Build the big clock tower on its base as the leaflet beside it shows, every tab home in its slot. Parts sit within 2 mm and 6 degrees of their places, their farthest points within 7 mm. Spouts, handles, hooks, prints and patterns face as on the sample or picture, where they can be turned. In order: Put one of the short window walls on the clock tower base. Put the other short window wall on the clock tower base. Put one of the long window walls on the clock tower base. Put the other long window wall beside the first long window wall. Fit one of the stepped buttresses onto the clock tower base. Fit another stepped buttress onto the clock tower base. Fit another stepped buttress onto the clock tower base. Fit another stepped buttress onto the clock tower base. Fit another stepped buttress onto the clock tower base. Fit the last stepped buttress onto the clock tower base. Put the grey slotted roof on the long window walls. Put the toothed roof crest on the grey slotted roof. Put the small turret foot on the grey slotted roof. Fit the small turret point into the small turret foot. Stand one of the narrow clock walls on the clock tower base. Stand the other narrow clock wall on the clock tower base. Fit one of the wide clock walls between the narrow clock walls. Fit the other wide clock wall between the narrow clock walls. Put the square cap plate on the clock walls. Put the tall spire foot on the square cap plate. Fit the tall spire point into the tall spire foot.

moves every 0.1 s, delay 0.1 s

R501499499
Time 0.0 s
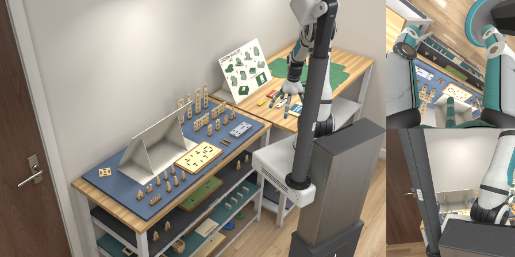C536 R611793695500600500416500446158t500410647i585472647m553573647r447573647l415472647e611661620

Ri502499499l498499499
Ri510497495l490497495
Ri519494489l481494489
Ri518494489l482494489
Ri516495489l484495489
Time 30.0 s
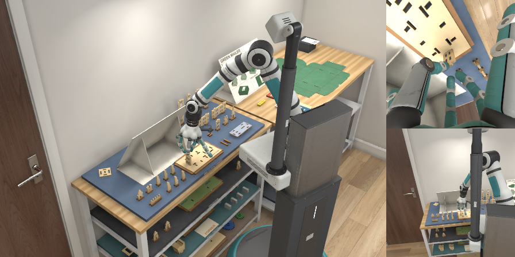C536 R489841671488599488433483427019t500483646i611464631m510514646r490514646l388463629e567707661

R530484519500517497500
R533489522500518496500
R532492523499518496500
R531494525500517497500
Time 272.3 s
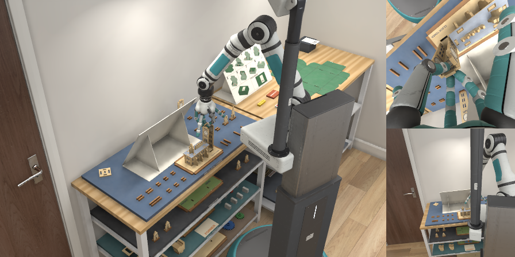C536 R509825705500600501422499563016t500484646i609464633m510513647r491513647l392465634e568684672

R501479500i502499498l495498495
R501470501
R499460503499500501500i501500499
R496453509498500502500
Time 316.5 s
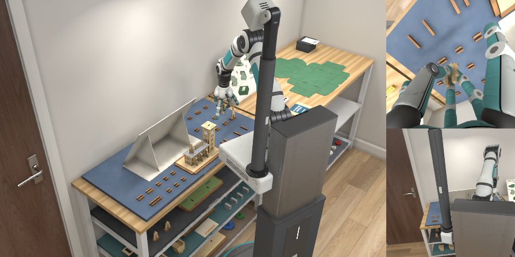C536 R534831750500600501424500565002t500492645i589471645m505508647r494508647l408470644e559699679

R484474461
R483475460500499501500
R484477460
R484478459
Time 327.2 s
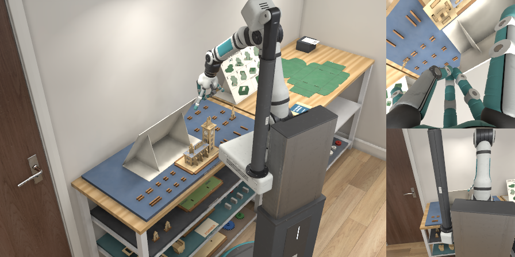C536 R506794723479596518426473561000t500493647i609465633m507505650r494504650l390464632e567676640

R490515535504500504500t500513492i491503507m489490491r511489492l509503507
R492523527504501503500t500505497i490503507m494496497r506496496l509503507
R494520512502501502500t500502499i497501502m495498498r505497498l506502504
R495513499501500502500i504498497l501500501
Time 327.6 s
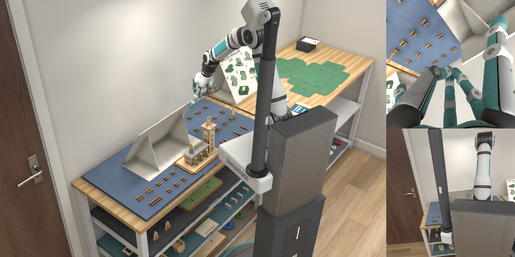C536 R501802737475594522428467561000t500495646i597469642m507505649r494504650l399467639e560681653

R495506491i509497494l497499498
R494502489i509497494r506496497l497499498
R493499490i506498495l496499497
R493499490i503499497l497499497
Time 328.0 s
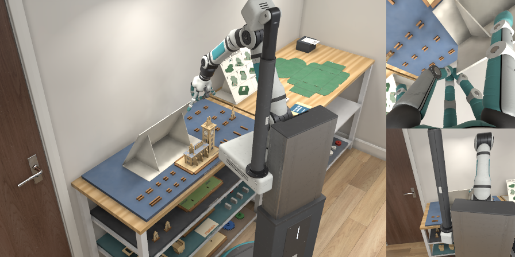C536 R498804734474594522428466560000t500494646i603466638m507505649r494505651l397467638e558682654

R494499490
R494500489t500507495i504499496m493492494r509492494l497499498
R494499488t500519487m486483486r516481486
R494499489t500529475i503499497m479475475r523472474l498499498
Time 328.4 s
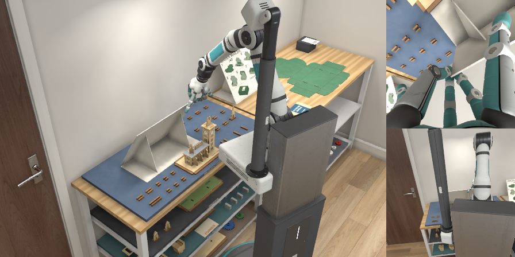C536 R495805730474594522428466560000t500495645i601467639m506504649r494504650l397467638e558681652

R494499489t500530473i501500499m478475474r525469471l501500501
R495499490t500525480i499500500m481479479r522473477l503501502
R497499494t500519486i498501501m483483484r519478482l504501503
R500499497t500514491m486487489r515482487
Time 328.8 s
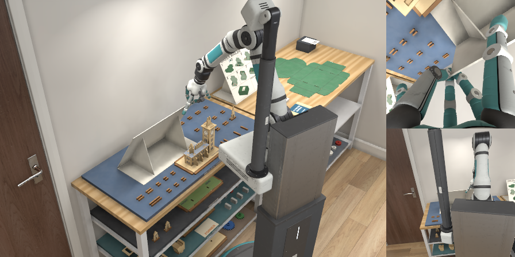C536 R492804726474594522428465560000t500498644i598468642m506503648r495504650l399467639e557681650

Rl503501502
Rt500518487i504498497m483483485r517479484l501500500
R502499500t500519486i504498497m483483484r519478483l499500499
R505499505t500512491i511496493m488489489r513485488l495499496
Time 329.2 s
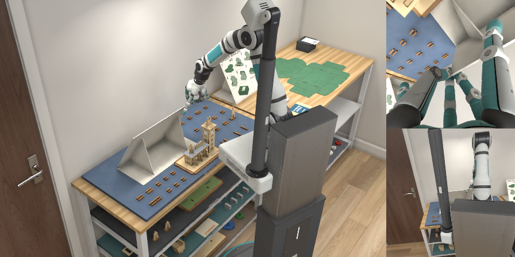C536 R492804725474594522428465560000t500498645i594470644m507503649r495504650l402468641e557681649

R511499510t500496498i515495489m497501495r502500497l489497492
R520498517499500499500t500486502m505513501r497506496l489496491
R528498523498500497500t500486502m503510498r496509496l490497491
R534505528497500496500m502509500r495510498
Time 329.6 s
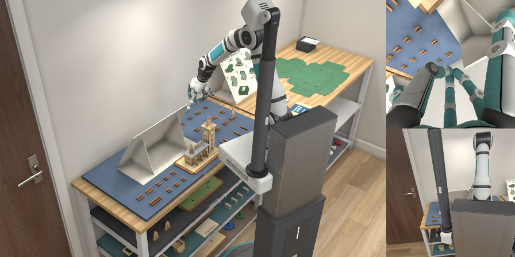C536 R498804731475594521428467561005t500490645i606465636m509509648r494506648l392465633e558681651

R538513532496500495500i504499497r496507500l496499497
R539518533496500495500i504499497
R539519532496500495500i504499496
R539519531496501495500i504499496
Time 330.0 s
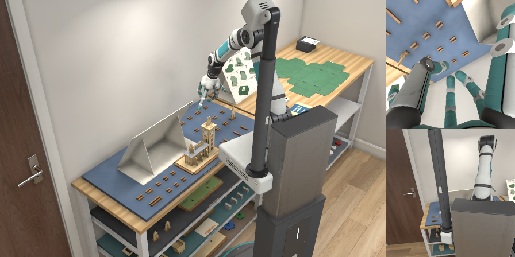C536 R514811745482597515425476562019t500482646i610464632m510514647r490514647l387463629e560686662

R538520531497501495500
R538522531497500495500
R537522531496500495500
R537523530496500495500
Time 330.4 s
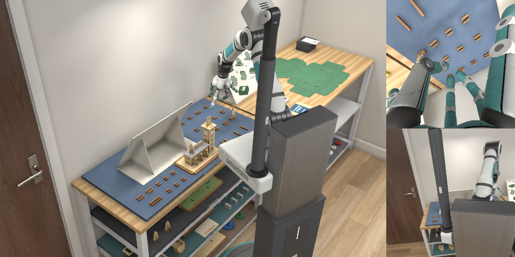C536 R531820759489599509424486564020t500482646i610465632m510515647r490514647l387464629e562694675

R536524530497500495500
R535526529497500495500
R532527526497500495500
R523525518498500496500
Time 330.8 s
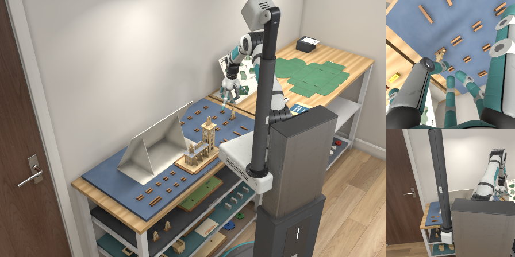C536 R546832773496600502423496564020t500482646i610464632m510515647r490514647l387464629e565707689

R513521510499500497500
R505511503
R501502500
hold
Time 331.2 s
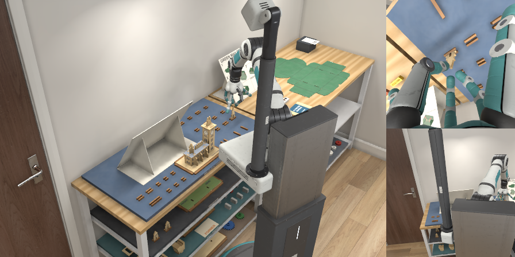C536 R551840777500600500423500564020t500482646i610464632m510515647r490514647l387464629e566717696

R500499499
hold
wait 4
R500498498
hold
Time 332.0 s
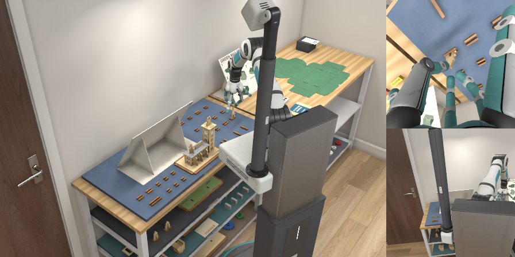C536 R551840777500600501423499564020t500482646i610464632m510515647r490514647l387464629e566717696

R500499499
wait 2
R500508499
R500517499500501500500
R500521499
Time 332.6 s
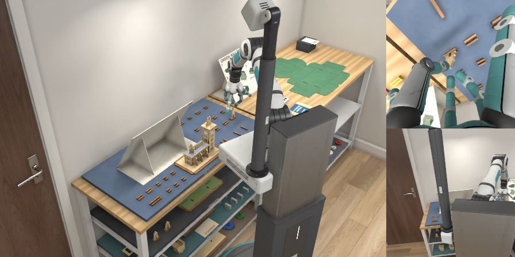C536 R551841777500600501423499564020t500482646i610464632m510515647r490514647l387464629e566717696

R500522499
R500520499
R500517499
R501510499
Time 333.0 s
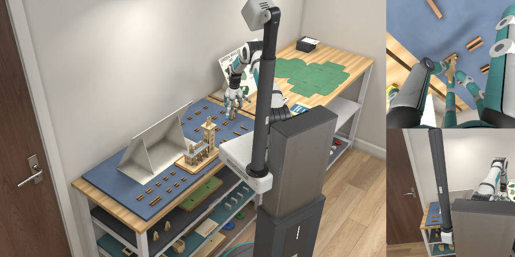C536 R551851777500600501424500565020t500482646i610464632m510515647r490514647l387464629e566723699

hold
hold
Rt500501500i503499497m499498499r501499500
Rt500504500m497495499r503496500
Rm497495500
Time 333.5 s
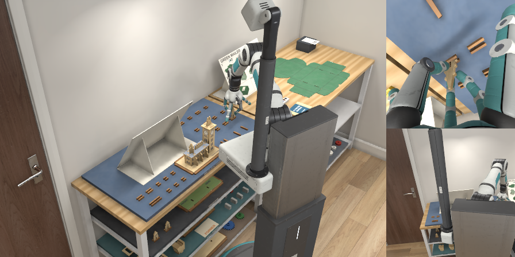C536 R551854777500600501424500565019t500483646i610464632m510514647r490514647l387464629e566725700

Rt500504500m497496500r503496500
Rt500504500m497496500r503496500
Rt500504501m497496500r503496500
Rt500504500m496496499r504495499
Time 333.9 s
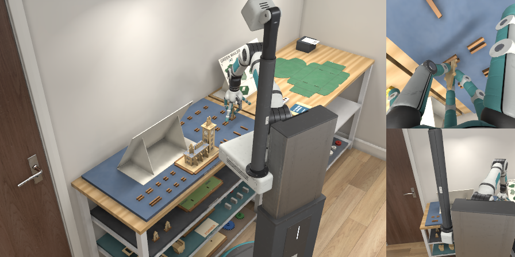C536 R551854777500600501424500565009t500488646i610464632m507510647r493510647l387464629e565725700

Rt500499500m497497501r505494502
Rt500506496i502499498m496495496r504495496l501500501
Rt500512492i499500501m493491492r507491490l504501504
Rt500516490i496501503m490488489r510488487l507502506
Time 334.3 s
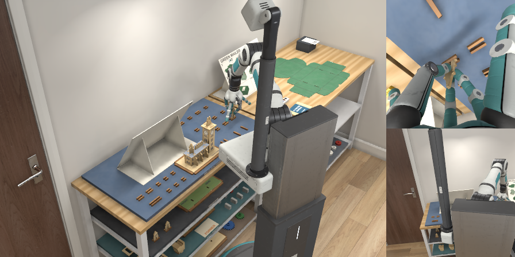C536 R551853777500600501424499565005t500488647i610464632m507507649r494507651l387464629e565725700

Ri494502505m491489491r509489490l507502506
Ri494502505l506502505
Rt500514492i494502505l506502505
Rm491488491l506502505
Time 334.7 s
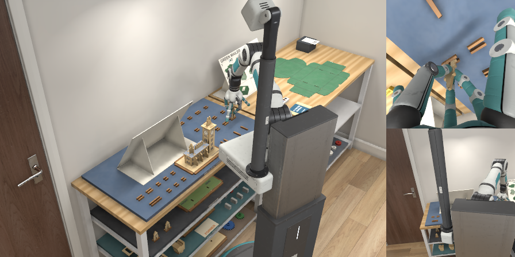C536 R551854777500600501424500565003t500490646i605466637m506507647r494507647l394466636e565725700

R500498499
R500491499
R500483498500499500500r508490492
R498475494500494500500
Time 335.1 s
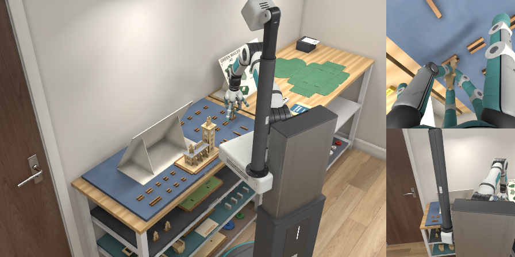C536 R551852777500600501424500565003t500490646i600467640m506507647r494507647l400468640e566724699

R495470489500488500500
R491468482500484500500
R488468476499483500500
R487469473499482500500
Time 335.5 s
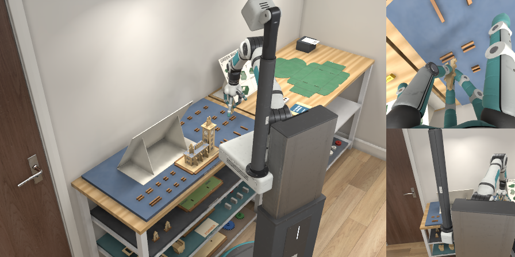C536 R549840773500600501414499551003t500491646i600467640m506507647r494508647l400468640e565714693

R486471471499482500500
R485472469499482500500t500514491m490487490r508491493
R485473469500482500500
R484474469500482500500
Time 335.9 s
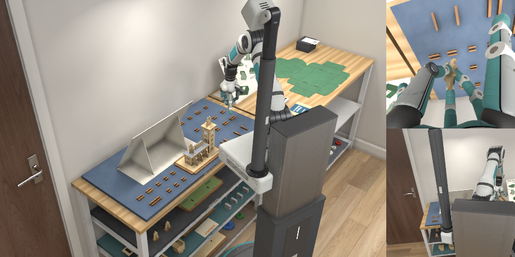C536 R542827760500600500403500526003t500491646i600467640m506507647r494508647l400468640e563701683

R484475468499482499500
R485475468499482499500
R485475468499482500500
R485476468499482500500
